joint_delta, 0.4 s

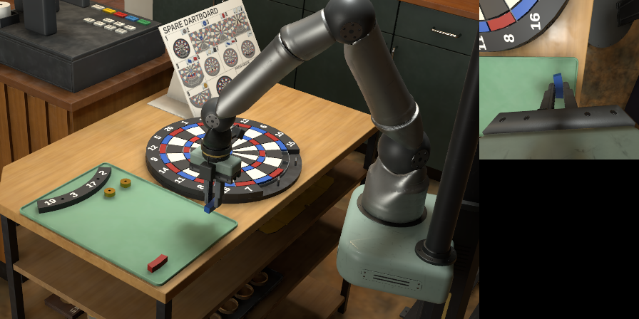R joints -45 27 -33 121 24 38 100, 445 124 79, 0 0 -100, -97 24 0, 15. Torso joints 488. Base. Camera 75 1518 1029, 19 -84 -50, -96 -26 7

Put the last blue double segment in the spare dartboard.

R607442488593476457343485 B500500500
